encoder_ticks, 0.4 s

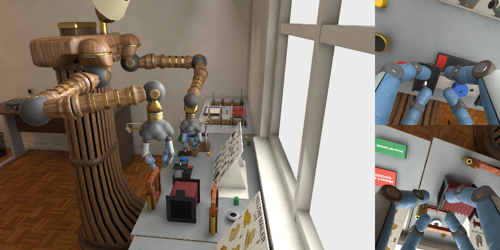R joints 99 84 -86 120 87 -96 -42, 458 -581 320, 0 0 -100, 46 89 0, 44, tips 0 -32 179, 32 0 179, 0 32 179, -32 0 179. L joints 19 90 -113 113 82 -69 -113, 510 -35 145, -3 1 -100, 87 -49 -3, 38, tips 0 29 178, 28 0 177, 0 -28 178, -28 0 178. Torso joints 404. Base. Camera 728 -1551 835, -14 93 -34, 99 14 -2
3170,3006,1074,3416,3035,951,1575,44,0,-32,179,32,0,179,0,32,179,-32,0,179,2262,3071,761,3338,2978,1258,757,38,0,29,178,28,0,177,0,-28,178,-28,0,178,404,0,0,2048

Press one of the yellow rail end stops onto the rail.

3170,3005,1074,3415,3034,951,1574,44,0,-32,179,33,0,179,0,32,179,-33,0,179,2357,3081,731,3300,3007,1274,560,29,0,28,180,29,0,179,0,-28,179,-29,0,179,405,0,0,2048
